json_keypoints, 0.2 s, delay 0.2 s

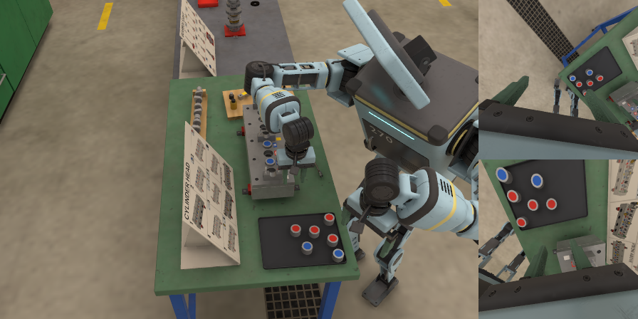R 461 -116 196, 0 -1 -100, 82 -57 0, 44. L 550 212 337, 0 0 -100, 0 -100 0, 110. Base. Camera 1130 494 1229, -41 -55 -72, -78 63 -4
{"right": {"points": [461.1, -115.4, 316.0, 434.6, -97.7, 195.9, 487.5, -134.5, 196.1]}, "left": {"points": [549.9, 212.0, 457.2, 549.7, 147.0, 337.2, 549.7, 277.0, 337.2]}, "base": [0.0, 0.0, 0.000]}

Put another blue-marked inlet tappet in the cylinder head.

{"right": {"points": [505.4, -12.3, 273.1, 479.4, 6.2, 153.0, 532.4, -30.6, 153.2]}, "left": {"points": [549.6, 212.1, 458.1, 549.6, 147.0, 338.2, 549.6, 277.0, 338.1]}, "base": [-0.2, -0.1, 0.000]}
